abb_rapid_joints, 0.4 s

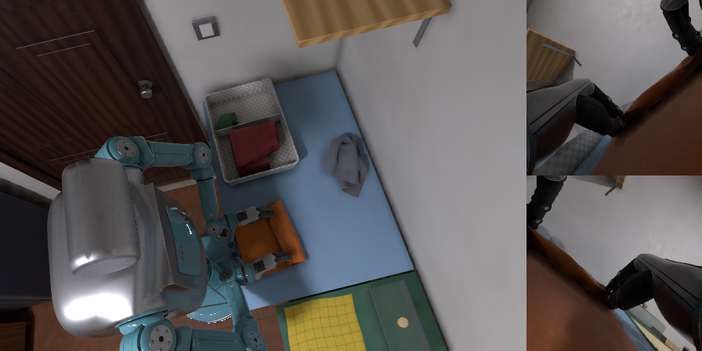R joints 42 24 -116 89 -56 -96 125, 414 -107 834, 80 0 -60, 60 0 80, 0, tips 13 37 124, 21 51 126, 4 53 125. L joints 41 17 -116 86 -53 -99 122, 410 69 835, 80 1 -60, -60 0 -80, 4, tips 15 -32 125, 21 -50 126, 4 -53 125. Torso joints 381. Base. Camera 367 -256 2044, 5 37 -93, 95 -32 -7
T_ROB_R: MoveAbsJ [41.6,23.8,-115.7,88.9,-56.1,-96.4,124.9], vmax, fine, tool0;
T_ROB_R: g_MoveTo 0.3;
T_ROB_R: Set_thumb [12.7,36.7,123.8];
T_ROB_R: Set_index [20.9,50.9,125.5];
T_ROB_R: Set_middle [4.1,53.2,125.4];
T_ROB_L: MoveAbsJ [41.5,17.3,-116.1,85.9,-53.3,-98.6,122.0], vmax, fine, tool0;
T_ROB_L: g_MoveTo 4.2;
T_ROB_L: Set_thumb [14.6,-32.5,125.1];
T_ROB_L: Set_index [20.7,-50.3,125.5];
T_ROB_L: Set_middle [4.3,-53.1,125.5];
Set_torso [381.3];
Set_base [0.0,0.0,0.0];

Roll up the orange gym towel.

T_ROB_R: MoveAbsJ [41.7,24.3,-115.7,90.2,-56.3,-96.9,124.2], vmax, fine, tool0;
T_ROB_R: g_MoveTo 25.1;
T_ROB_R: Set_thumb [15.1,27.2,124.0];
T_ROB_R: Set_index [21.2,66.2,125.0];
T_ROB_R: Set_middle [4.1,66.2,125.3];
T_ROB_L: MoveAbsJ [41.6,17.6,-116.1,87.1,-53.5,-99.1,121.3], vmax, fine, tool0;
T_ROB_L: g_MoveTo 24.9;
T_ROB_L: Set_thumb [15.6,-27.5,124.1];
T_ROB_L: Set_index [20.7,-67.8,124.5];
T_ROB_L: Set_middle [4.3,-65.5,125.2];
Set_base [0.2,0.0,0.0];
